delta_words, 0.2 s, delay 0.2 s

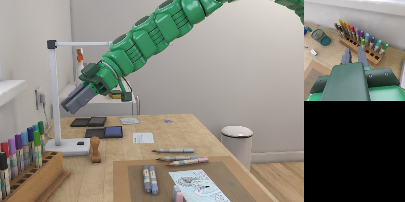R -202 176 774, -65 58 -50, -61 -1 79, 21. Camera 395, 0 21 98, 100 0 0

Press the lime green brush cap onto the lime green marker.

done
